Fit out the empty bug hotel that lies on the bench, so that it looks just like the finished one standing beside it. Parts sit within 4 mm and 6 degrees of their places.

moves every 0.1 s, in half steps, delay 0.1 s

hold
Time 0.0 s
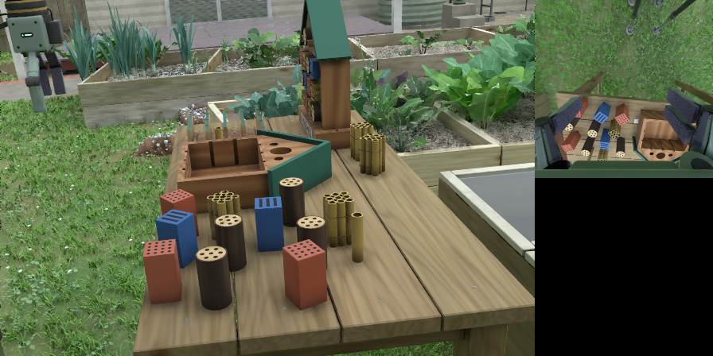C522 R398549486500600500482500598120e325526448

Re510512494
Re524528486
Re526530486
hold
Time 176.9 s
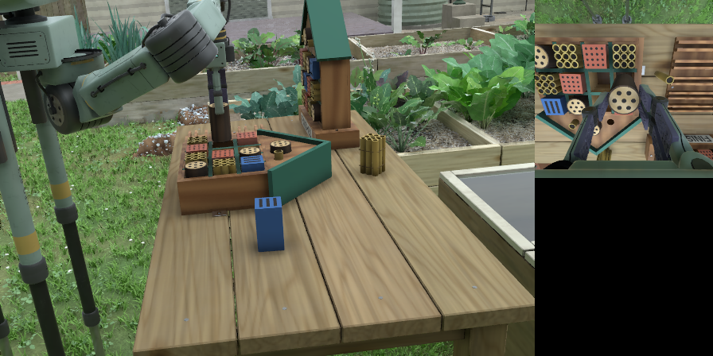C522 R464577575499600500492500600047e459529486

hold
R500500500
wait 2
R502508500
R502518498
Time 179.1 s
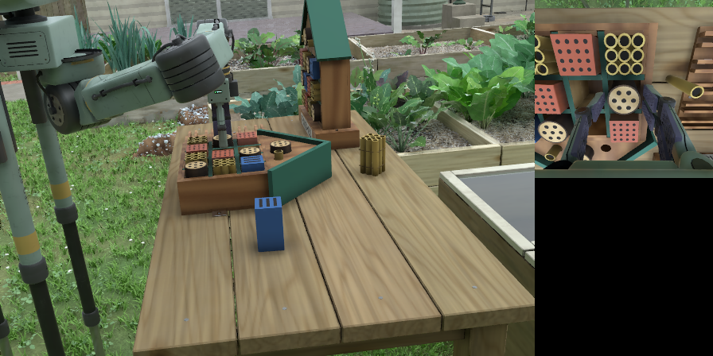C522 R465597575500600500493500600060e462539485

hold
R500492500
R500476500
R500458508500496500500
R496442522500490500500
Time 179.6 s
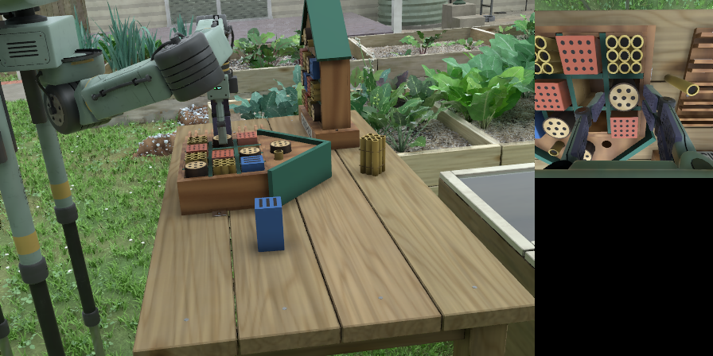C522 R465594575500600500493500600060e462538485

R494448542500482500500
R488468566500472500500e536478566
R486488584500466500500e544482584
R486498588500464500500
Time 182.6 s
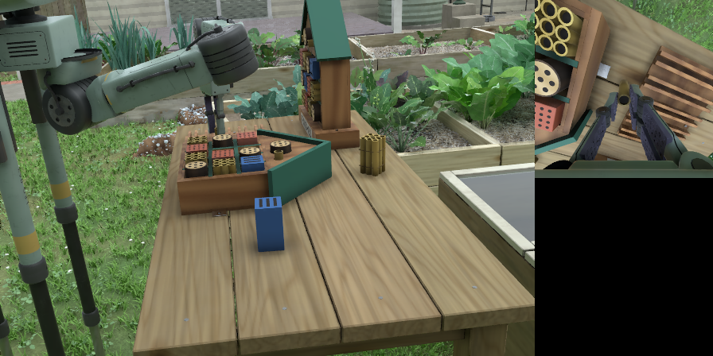C522 R460599603500600500455500589018e477538514

hold
hold
hold
R500492500
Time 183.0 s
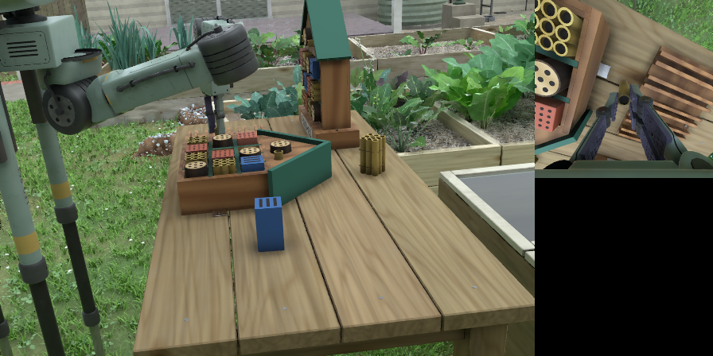C522 R460599603500600500455500589017e477538514

R500478500
R502452498500498500500
R506424496500496500500
R510408488500490500500e484464490
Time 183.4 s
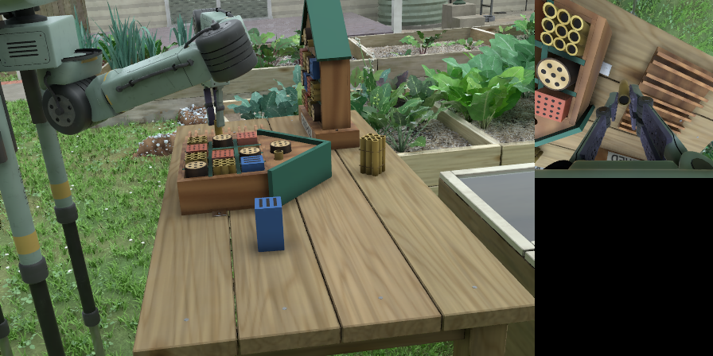C522 R460592602500600500454499589017e476537513

R520404478498480500500e482466484
R530422470498472500500
R536448466500466500500
R540472462500464500500
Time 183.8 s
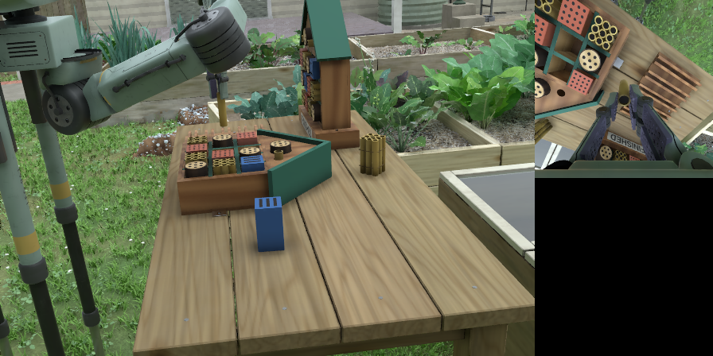C522 R466572596500600501437499578017e473532508

R540488460498462500500e496522468
R540498460498462498500e484500464
R540502462500462498500e482498464
R540500462500462500500e482500464
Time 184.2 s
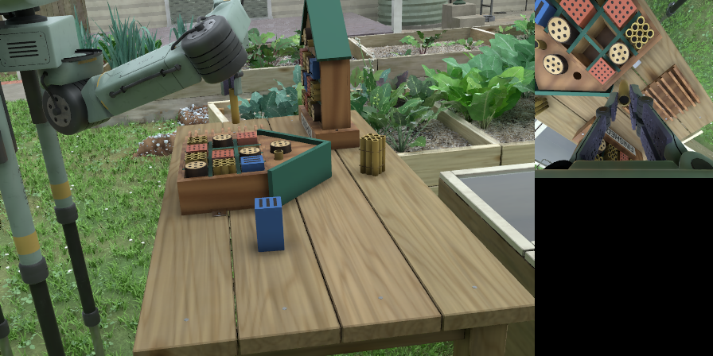C522 R474571589500600500420500560017e471534503

R540500460500462500500e480496466
R538500462500462500500e484500470
R538500462500462498500e482496472
R540502460500462498500e480494472
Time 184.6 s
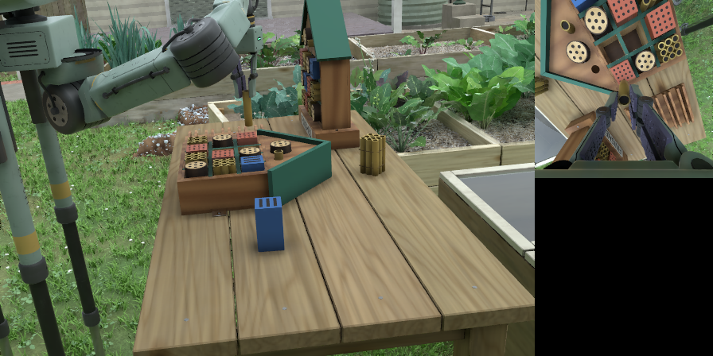C522 R482571581500600500406499535017e467534496

R540502460500462500500e486506476
R538504462500462500500e490512480
R540508462500462500500e486504478
R534512468498468498500e486496482
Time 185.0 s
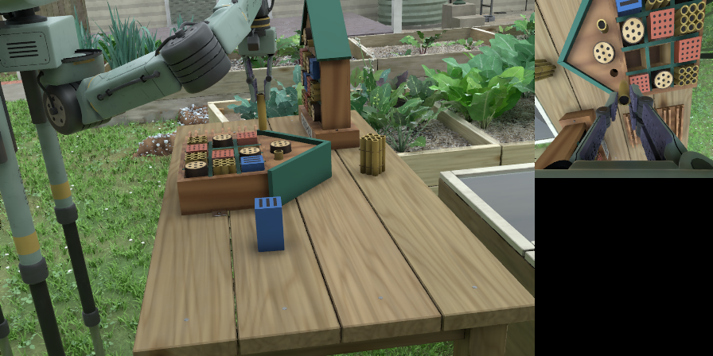C522 R491572572499600501400499508017e464535490

R524520476500476498500
R514524486500486500500
R506522494
R500514500
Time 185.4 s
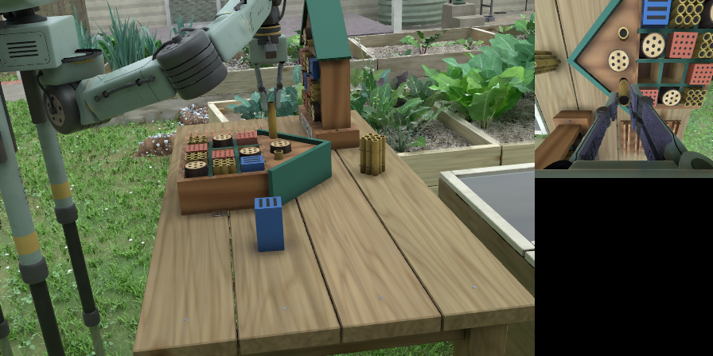C522 R496576568500600500400500492017e463537487

R498508502
hold
hold
hold
R500506500498500500500
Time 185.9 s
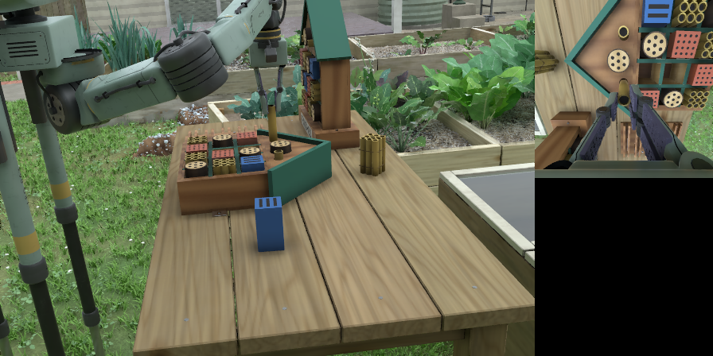C522 R495577568500600500400500492017e463538486

R502514502
R502518502498500500500
R500514502
R498508500
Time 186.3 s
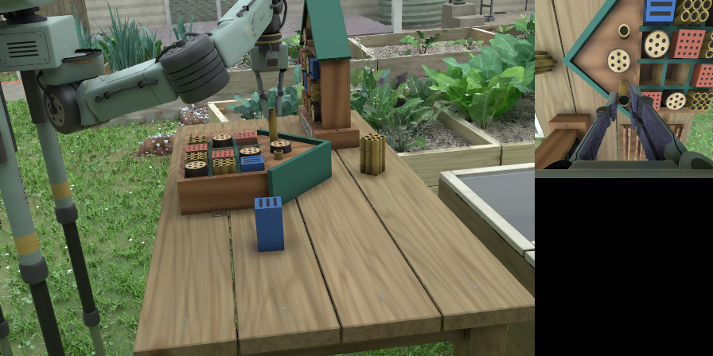C522 R496580568500600499400500492017e464539487

hold
hold
hold
R500512500
R500526500e500506498
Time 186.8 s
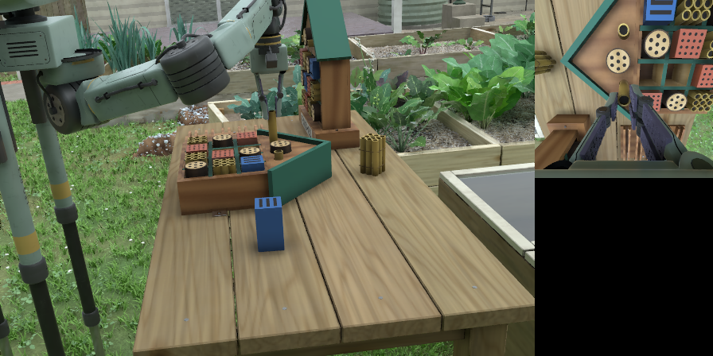C522 R496581568500600499400500492017e464540487

R502542500
R502550500
R500552500
R498548500
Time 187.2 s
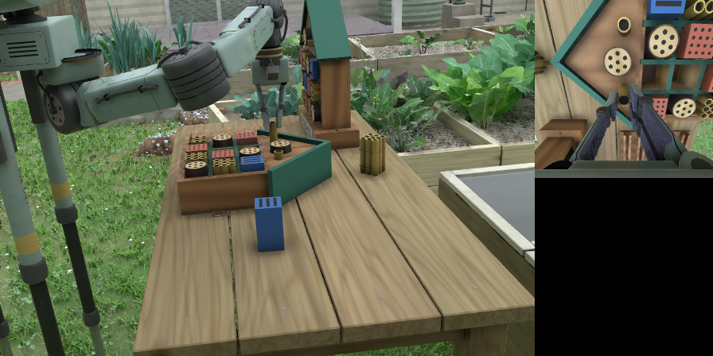C522 R496589568500600499400499493017e464543486

R500534500
R500520500e500504500
R500510500
hold
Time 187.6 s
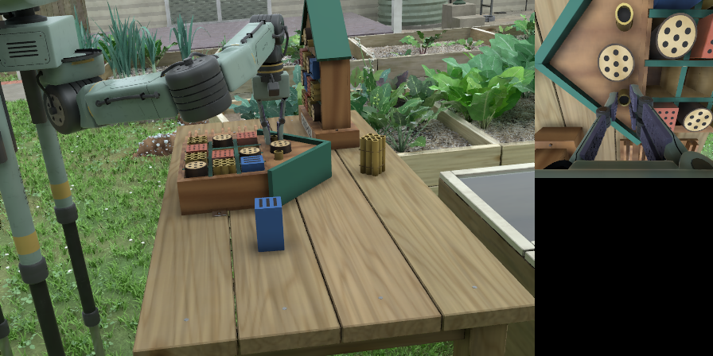C522 R496597568500600499400500492017e464547485

hold
R500500500500500500514
hold
hold
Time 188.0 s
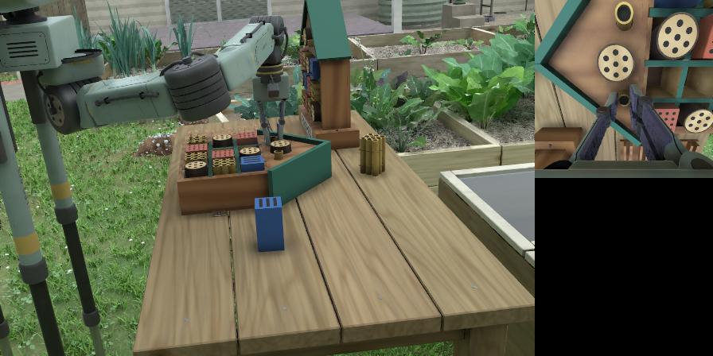C522 R496597568500600499400500492018e464547485

hold
hold
hold
R500494500
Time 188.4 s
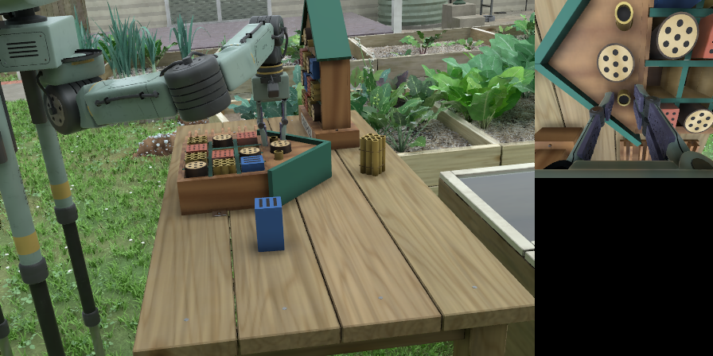C522 R496597568500600499400500492032e464547485

R500480500
R508464500500496500500
R524452498500490500500
R546456494500482500500
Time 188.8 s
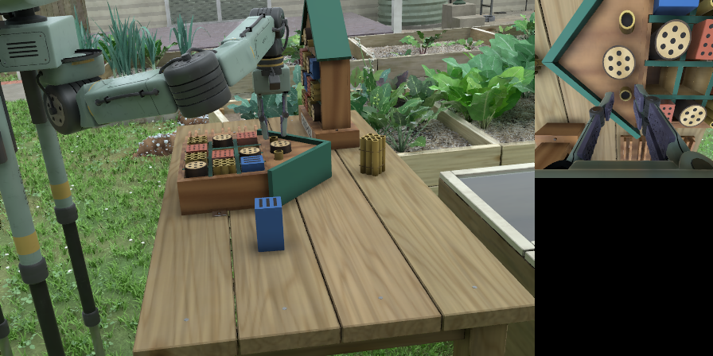C522 R497592568500600499400500490032e464546485

R572468490500474500500e508472522
R590480488500468500500e508464526
R598488486500464500500e516482532
R598496486502462498500e524504534
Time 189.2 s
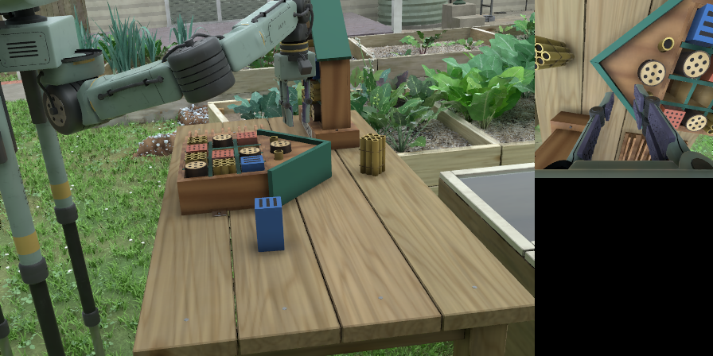C522 R513585566499600499404499471032e466540490

R596500486502464498500e526512536
R594502486500464498500e526510542
R594504488500464498500e528508550
R592504488500466498500e528508554
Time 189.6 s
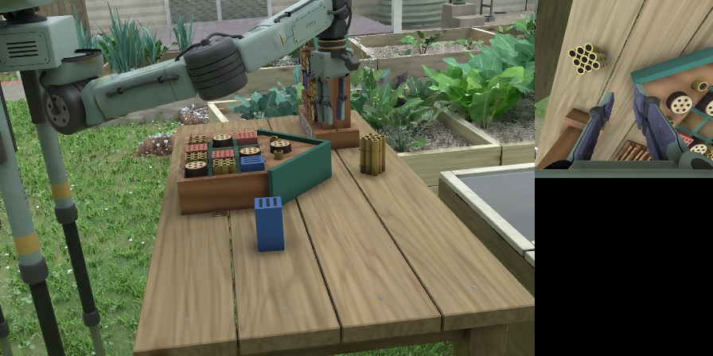C522 R534585563499600500416499445032e472542499

R590506488500466498500e526508558
R578510490500470498500e522508556
R556514494500480496500
R532516494500488496500
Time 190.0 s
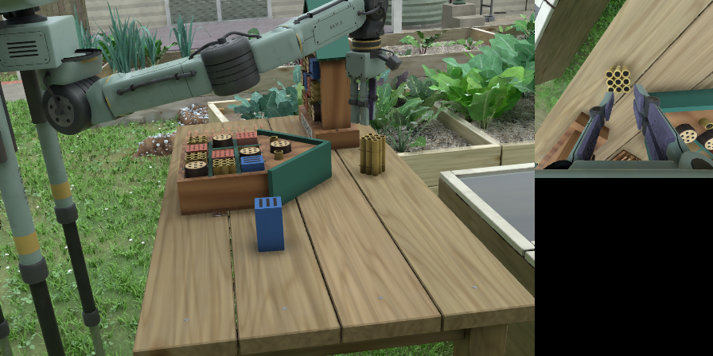C522 R551586561499600500431499428032e477543511

R514518498
R504514500
R500508500
hold
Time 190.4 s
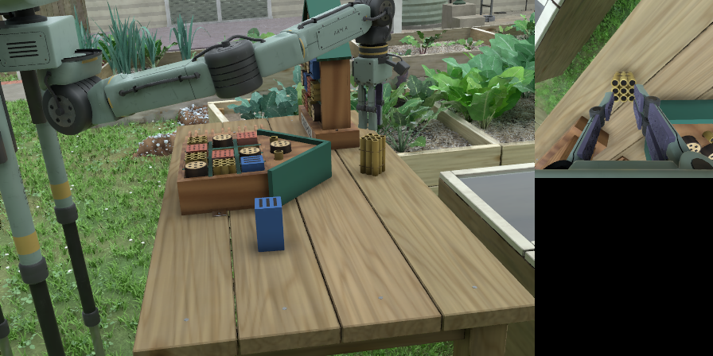C522 R554589561500600500433500425032e478545514

hold
hold
R500500500500500500528
hold
hold
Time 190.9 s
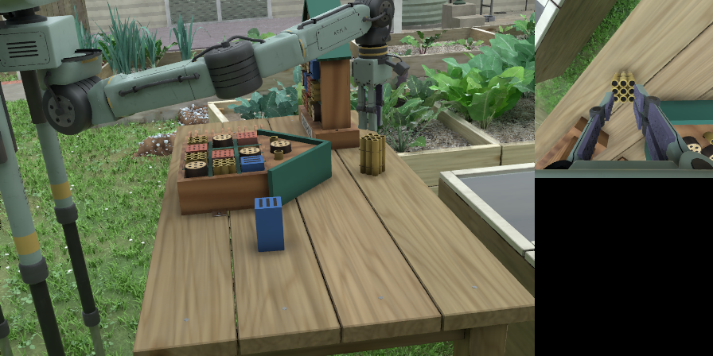C522 R554589560500600500433501425035e478546513

hold
hold
hold
hold
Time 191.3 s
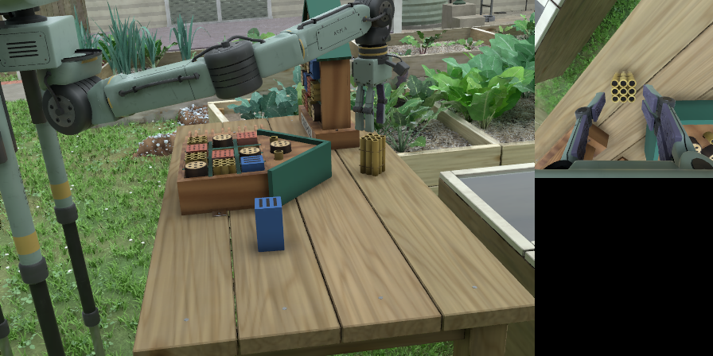C522 R554589560500600500433500425060e478546513

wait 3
R500506500
R500514502
R500526502
R500538502
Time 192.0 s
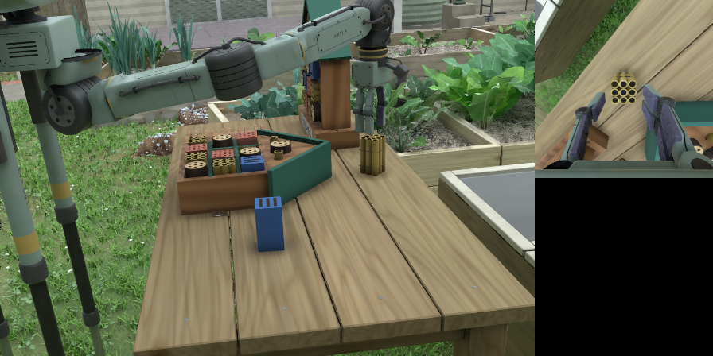C522 R554591561500600500433500425060e478546513

R500540500
R500532500
R500518500
hold
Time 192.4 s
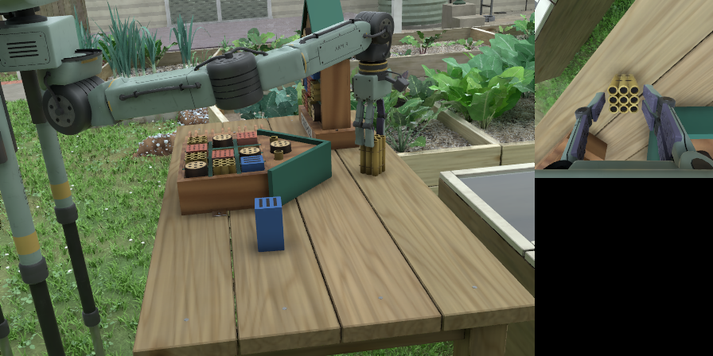C522 R554599561500600500433500425060e479551512

hold
hold
R500500500500498500460
R500500500500498500460
R500500500500500500460
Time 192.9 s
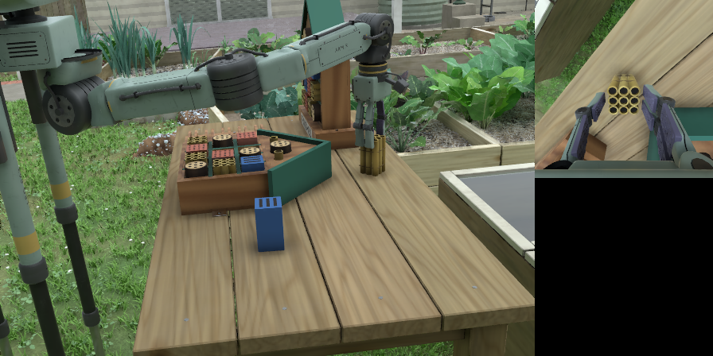C522 R554599561500600500434500425057e479551512

R500500500500500500460
R500500500500500500460
R500500500500500500490
R500500500500500500490
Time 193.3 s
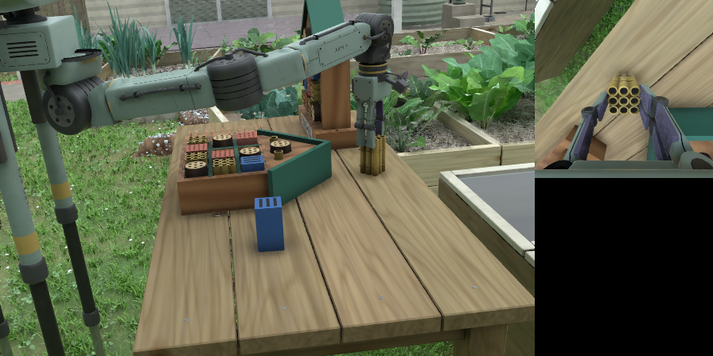C522 R554599561500600500434500425048e479551512

R500500500500500500490
hold
hold
R500494500e500488502
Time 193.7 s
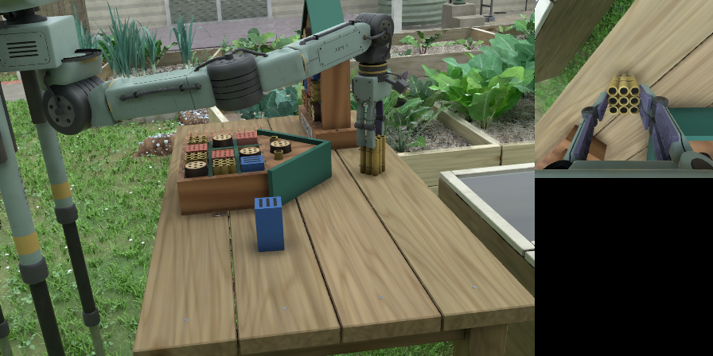C522 R554599561500600500434500425047e479551512

R500480500
R494454500500502500500
R484426502500504500500
R466412500500510500500
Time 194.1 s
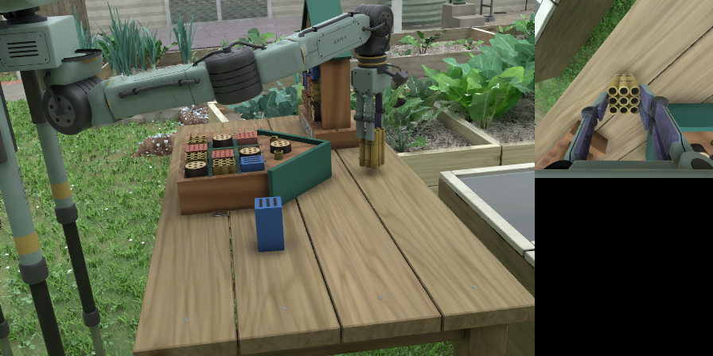C522 R552590561500600500433501426047e478546512

R446414500500516500500e480450472
R426428498500522502500
R410446500500528502500
R398462500500532502500e464476440
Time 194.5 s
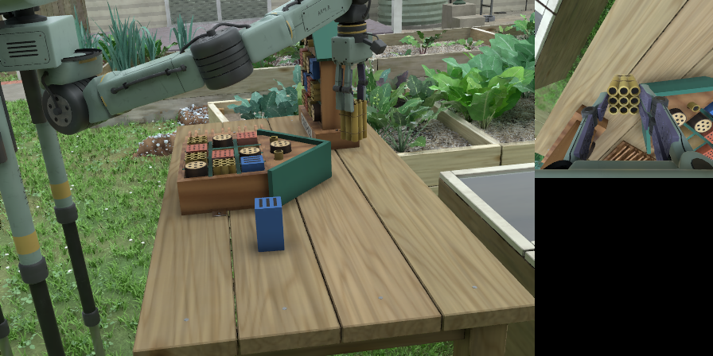C522 R540575561501600500424501435047e474539506

R392476500500532502500e460476440
R390488500500532504500e460482444
R388496500500534504500e460488446
R390500500500534502500e460490450
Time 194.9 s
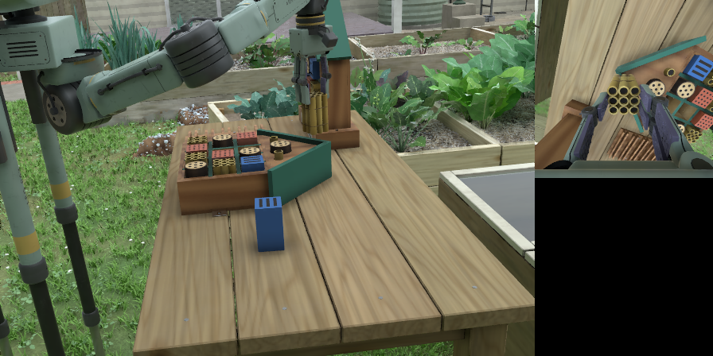C522 R517571561501600500411501455047e466534493

R390502502500534502500e460488454
R388506502500534502500e458484458
R392510500502532504500e458484464
R404516500502528504500e462488468
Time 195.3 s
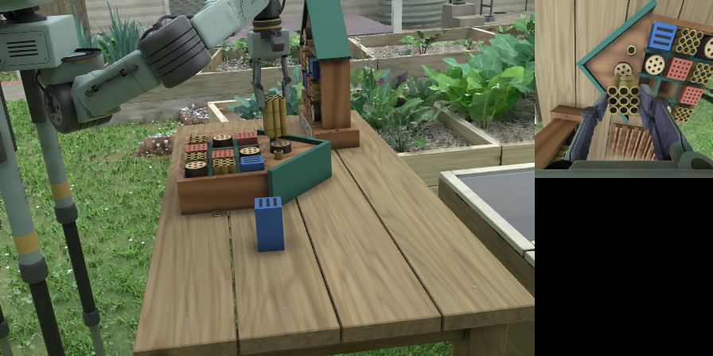C522 R491572561501600500402501481047e454530480

R428520500500522502500
R458522502500514502500
R482520502
R496516500
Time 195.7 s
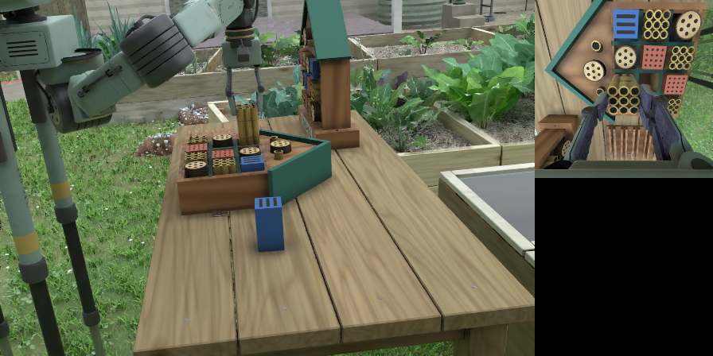C522 R481576561501600500400501492047e451529477

hold
hold
R500500500
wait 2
R500510500
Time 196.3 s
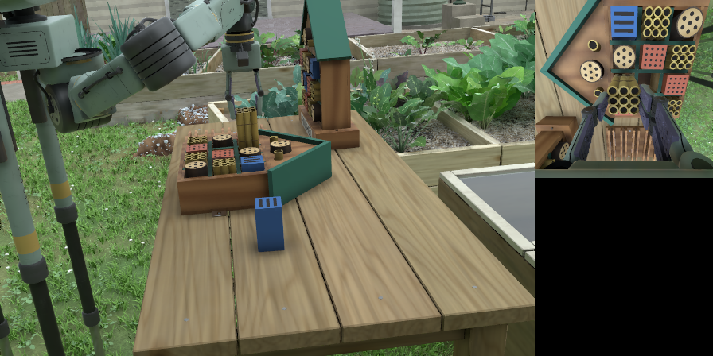C522 R481577561500600500400500492047e451530477

R500520502
R500524502
R500526502
R500540500e502514496
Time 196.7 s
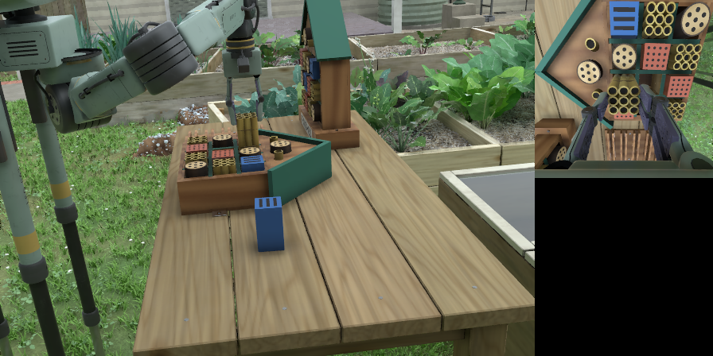C522 R481581561500600500400500492047e452532477

R500554500e502518494
R500558500e504522494
R500552500e504524492
R500540500e504518496
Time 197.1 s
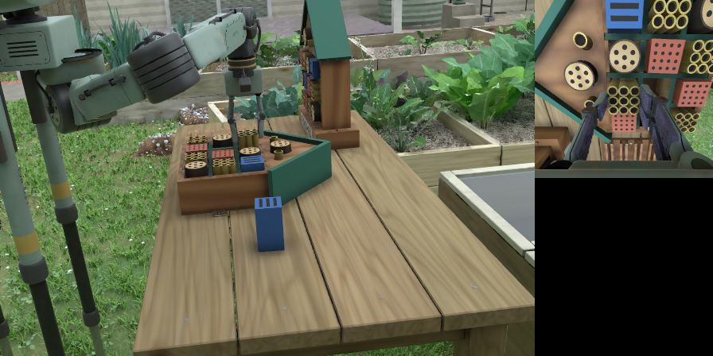C522 R481593561500600500400500492047e452536476

R500524500
R500510500
hold
hold
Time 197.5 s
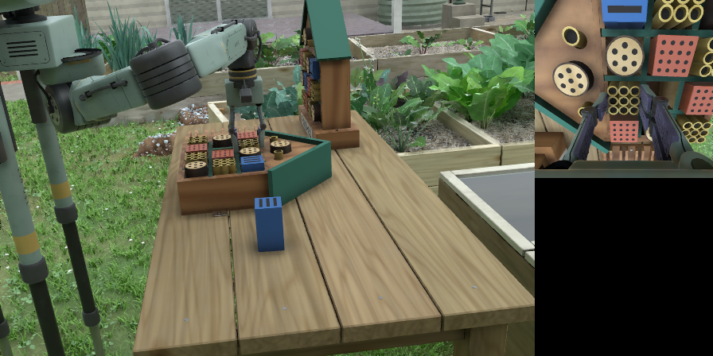C522 R481597561500600500400500492047e453539475

R500502500500500500512
hold
hold
hold
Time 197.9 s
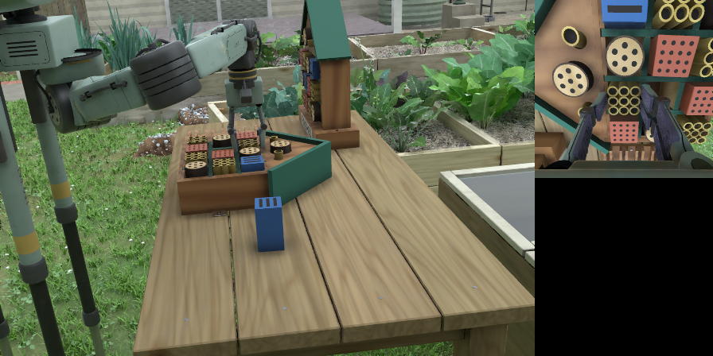C522 R481597561500600500400500492059e453539475

hold
hold
R500492500
R500480500
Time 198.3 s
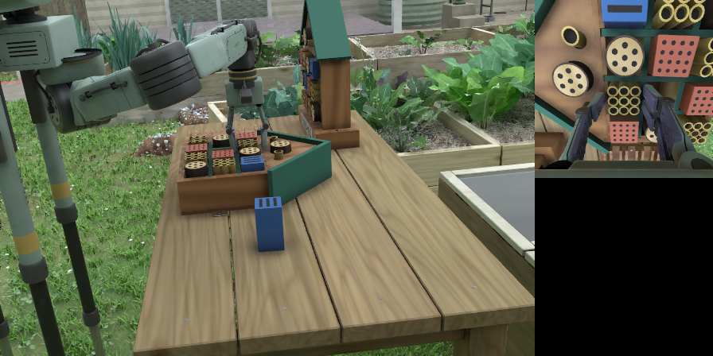C522 R481597561500600500400500492060e453539475

R502468492
R502458478
R504458454500502500500e464488476
R508468428e446498458
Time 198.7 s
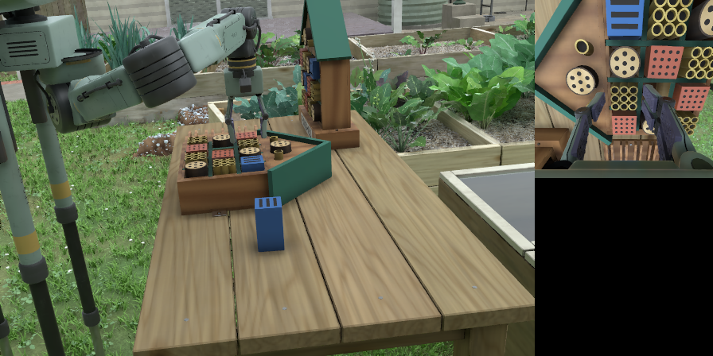C522 R481590558500600500400500492060e451537474

R510478406500502500500e432510448
R512486400500504502500e432518450
R512492396e432522454
R510496398498502500500e434522460
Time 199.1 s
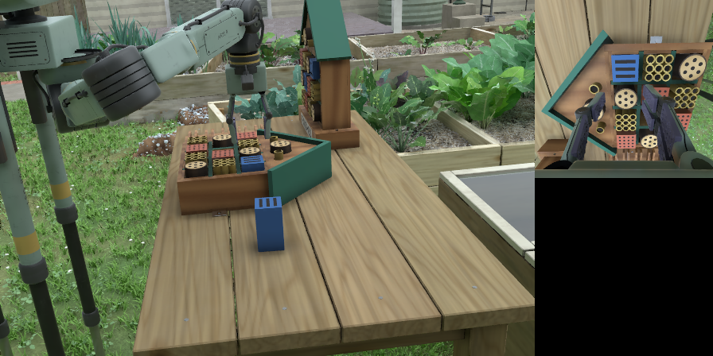C522 R483585538500600501400500494060e438539464

R512498398e428500468
R512500398498502500500e426482476
R512500396500504500500e432494478
R510500398e444512480
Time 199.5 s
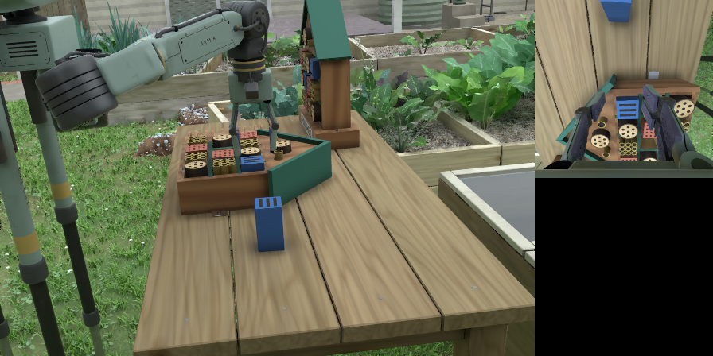C522 R486585516500600500400500496060e422540456

R512502400498502500500e456518484
R512504398498504500500e456496492
R512504398e454480496
R510502404e464490496
